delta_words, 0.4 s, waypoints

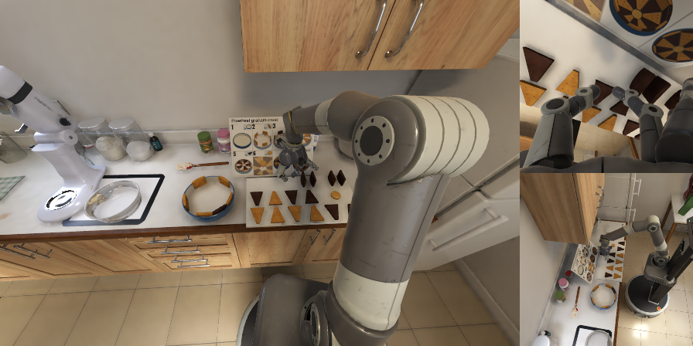R 136 589 531, 4 100 2, 88 -5 47, 20, tips 0 -23 175, 30 124 157, 0 21 178, -30 124 157. Base. Head 11 47. Camera 694, 0 73 68, 100 0 0

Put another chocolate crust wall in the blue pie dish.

R right 79 down 4 away 37 cw 25t500500500i500500500m500500500r500499501 B500500500 E500500
